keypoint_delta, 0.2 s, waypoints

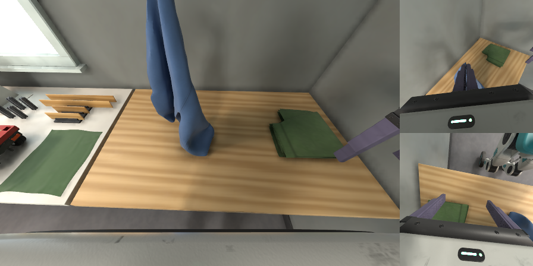R 387 264 144, 0 100 0, -100 0 0, 128. L -79 -16 378, 59 62 51, 66 0 -75, 4. Base. Head 0 52. Camera 1327, 0 79 61, 100 0 0

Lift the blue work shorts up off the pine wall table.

R500500500 L503438490510489502504489509 B500500500 E499500
